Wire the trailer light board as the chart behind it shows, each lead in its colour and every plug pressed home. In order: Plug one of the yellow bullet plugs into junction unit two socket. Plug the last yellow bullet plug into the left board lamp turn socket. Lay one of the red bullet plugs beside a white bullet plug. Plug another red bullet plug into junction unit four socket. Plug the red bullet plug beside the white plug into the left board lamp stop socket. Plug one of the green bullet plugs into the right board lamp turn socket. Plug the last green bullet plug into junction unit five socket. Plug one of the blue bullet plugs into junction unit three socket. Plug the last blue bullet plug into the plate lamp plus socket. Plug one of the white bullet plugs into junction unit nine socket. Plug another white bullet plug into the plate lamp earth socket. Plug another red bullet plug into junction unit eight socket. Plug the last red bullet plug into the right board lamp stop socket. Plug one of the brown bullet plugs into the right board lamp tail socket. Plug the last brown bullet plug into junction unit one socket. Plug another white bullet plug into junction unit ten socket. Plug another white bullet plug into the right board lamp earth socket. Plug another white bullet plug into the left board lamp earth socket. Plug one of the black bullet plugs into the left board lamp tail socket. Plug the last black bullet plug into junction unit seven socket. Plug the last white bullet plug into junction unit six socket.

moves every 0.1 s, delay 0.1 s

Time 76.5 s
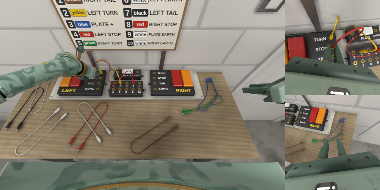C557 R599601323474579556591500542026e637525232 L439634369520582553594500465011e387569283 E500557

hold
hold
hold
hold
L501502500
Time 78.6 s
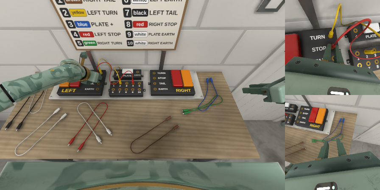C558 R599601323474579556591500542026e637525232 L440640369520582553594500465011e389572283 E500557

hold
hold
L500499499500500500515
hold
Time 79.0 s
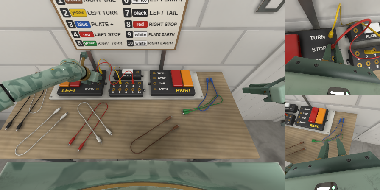C558 R599601323474579556591500542026e637525232 L440640369520582553594500465026e389572283 E500557

hold
L500499500
hold
hold
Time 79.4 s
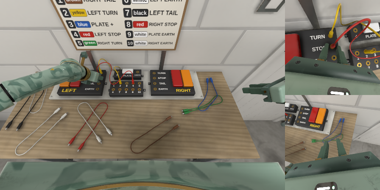C557 R599601323474579556591500542026e637525232 L440640369520582553594500465026e389572283 E500557

hold
R494503500497503502500 L498489494
R488507501493506503500 L496477488
R485510501490508505500 L493467482e479480489
R484511500489510506500 L490461478
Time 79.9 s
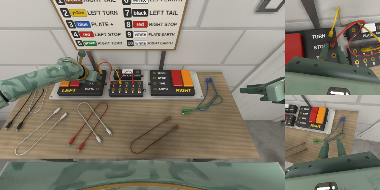C557 R595603324475582552593506536026e638530236 L439633365520582554594500466026e383567280 E500557

R485510500488510506500 L486461475500501500500
R485509500487511507500 L482464472501502499500
R486508500487511507500 L477468469501502499500
R487507500488510506500 L474474468501503499500
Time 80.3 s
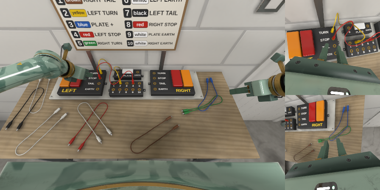C557 R588608324473588540596521518026e638540242 L432617354521581554593500464026e371556268 E500557

R488507500488510506500 L471478467501503499500
R487507500488511506500 L469481466501503499500
R488507499488511506500 L468484466
R488507499488511507500 L467486467501502500500
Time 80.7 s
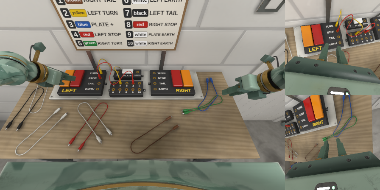C557 R583611324470591529595531500026e637546247 L420608341524580555592500461026e364548255 E500557

R489507500488511507500 L467487468501503500500
R488506500488510506500 L469488470
R488506500488510506500 L478491477500501499500
R489507499487511507500 L485494485
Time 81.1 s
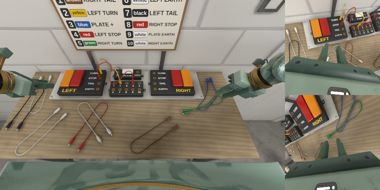C557 R578614324464592515589539476026e634554255 L405602326525579556591500458026e361533233 E500557

R489507500487511507500 L492497493
R489506500488510506500 L498499498
R489506500488511506500
R489506500488511507500
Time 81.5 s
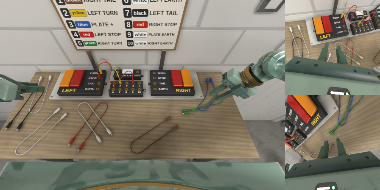C557 R573617323456590503579540453026e631558259 L402601323526579555591500458026e361531230 E500557

R489506500488510507500
R489506499488510506500
R489507499488511506500
R489508500488511507500
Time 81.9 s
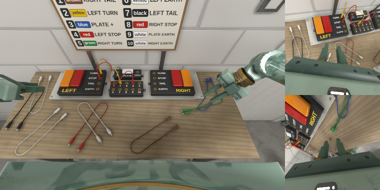C557 R568620323447585494566537434026e628562263 L402601323526579555591500458026e361531230 E500557

R490508500488511507500
R490508500488511506500
R490509500488511506500
R489509501488510507500
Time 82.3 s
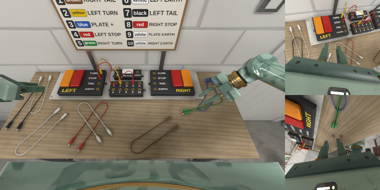C557 R563623324437577489550528418026e626566266 L402601323526579555591500458026e361531230 E500557

R490510501488510507500
R491511501488511506500
R491513500488511506500
R492514500488510506500
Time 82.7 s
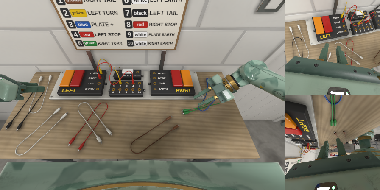C557 R559627324429569486535517408026e623569267 L402601323526579555591500458026e361531230 E500557

R493516500488510506500
R495517500490510506500
R497517500494506504500
R498514500497502501500
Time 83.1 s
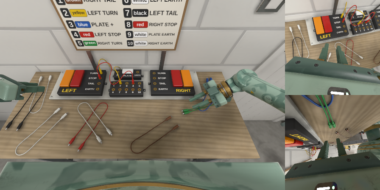C557 R556636324420558486518501402026e618576269 L402601323526579555591500458026e361531230 E500557

R499508500499501500500
R500504500
hold
hold
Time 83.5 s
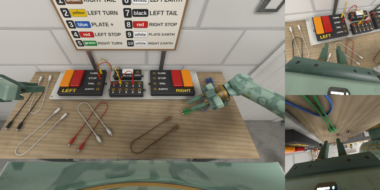C557 R556639325419557486517500401026e617577269 L402601323526579555591500458026e361531230 E500557

hold
R483504495500499500494e498501502
R467509491
R469515492500499500500
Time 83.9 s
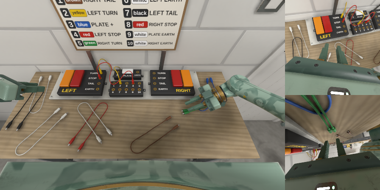C557 R550640323419557485518500402020e617577269 L402601323526579555591500458026e361531231 E500557

R479519495500499500500
R490518498
R498514499
R504509500
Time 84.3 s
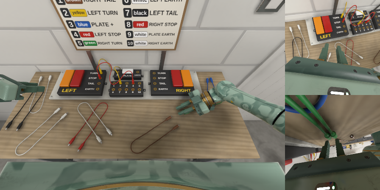C557 R543649321419557484519500402020e611583271 L402601323526579555591500458026e361531230 E500557

R508504501
R515503502
R521503503
R523503504
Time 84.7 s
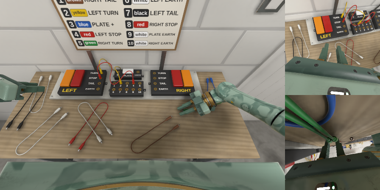C557 R547649322419556485519500402020e612583271 L402601324526579555591499458026e362531231 E500557

R521503503
R516506502
R510508501
hold
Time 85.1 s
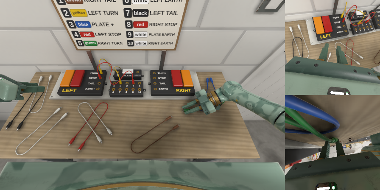C557 R552649324419556485519500402020e612583272 L402601324526579555591499458026e362531231 E500557

hold
hold
R502507499
R498507499501499498500
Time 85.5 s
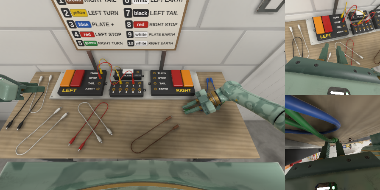C557 R552649324419556485518500402020e612583272 L402601324526579555591499458026e362531231 E500557

R497506498
hold
hold
hold
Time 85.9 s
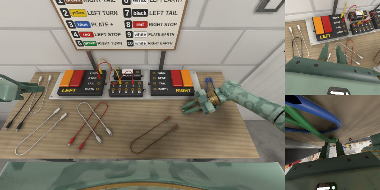C557 R551649324419557485519500402020e612582272 L402601324526579555591500458026e361531231 E500557

R500504499500500499480
R501502499
hold
R500502499
R495501498
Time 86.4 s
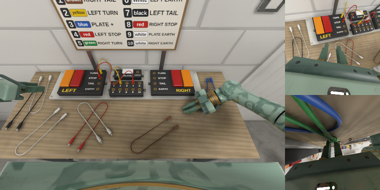C557 R551649324419557485519500402011e612582271 L402601323526579555591499458026e361531230 E500557

R489501497
R484501497
R484501496
R490501497
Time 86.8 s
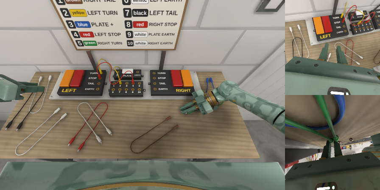C557 R546649323420557484519500402011e611583271 L402601323526579555591500458026e361531231 E500557

R496501498
hold
hold
hold
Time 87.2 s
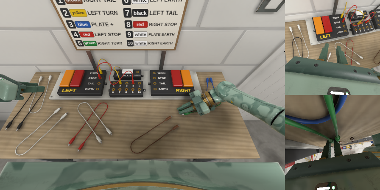C557 R545649322420557485519500402011e611583271 L402601323526579555591500458026e361531230 E500557

hold
hold
hold
hold
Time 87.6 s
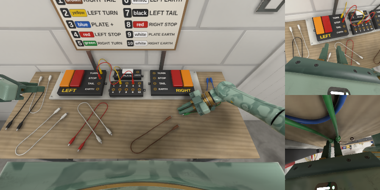C557 R545649322420557485519500402011e611583271 L402601323526579555591500458026e361531231 E500557

R500500499500500500515
R501500500
R503500501
R505500503
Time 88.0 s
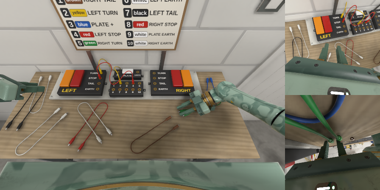C557 R545649322420557484519500402026e611583271 L402601323526579555591500458026e361531230 E500557

R508500504
R510501503
R507503502
R503505501
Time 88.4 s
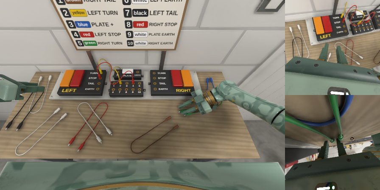C557 R547649324419557484519500402026e611583272 L402601323526579555591500458026e361531230 E500557

hold
hold
hold
R502502497
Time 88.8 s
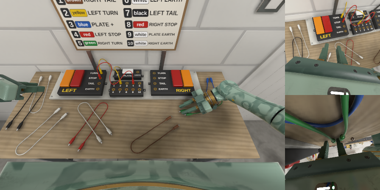C557 R548649324419557485519500402026e611583272 L402601324526579555591500458026e361531231 E500557

R503500497
R506500498
R507500499
R505502500
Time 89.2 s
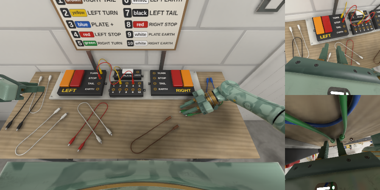C557 R549649323420557485519500402026e611583271 L402601323526579555591500458026e361531230 E500557

R502503500
R502503500
hold
hold
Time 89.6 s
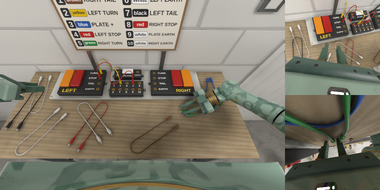C557 R550649324419557485519500402026e612583272 L402601324526579555591500458026e361531231 E500557

R502502495
R502500491
R501500496
R501500504
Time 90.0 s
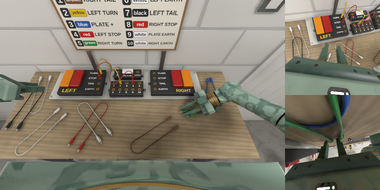C557 R550649322420557485519500402026e613582270 L402601323526579555591500458026e361531231 E500557

R503500506
R504500504
R503502501
R501503500
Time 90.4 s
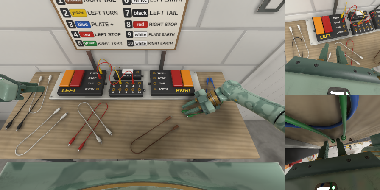C557 R551649324419557485519500402026e612582271 L402601323526579555591500458026e361531231 E500557

R501504499
hold
hold
hold
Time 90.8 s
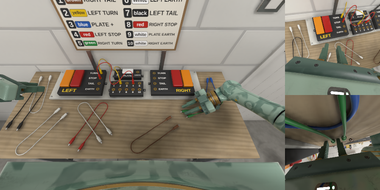C557 R551649324419557484519500402026e612583272 L402601324526579555591500458026e361531231 E500557

hold
hold
hold
hold
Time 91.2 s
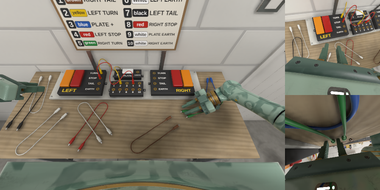C557 R551649324419557484519500402026e612583272 L402601324526579555591500458026e361531231 E500557

R501503499500500499474
R501502499
hold
hold
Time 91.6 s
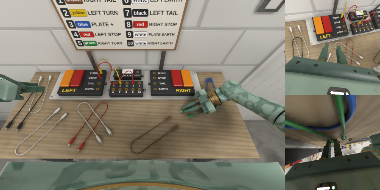C557 R551649324419557484519500402011e612582271 L402601323526579555591500458026e361531231 E500557

hold
hold
R500488500
R500474500501499498500
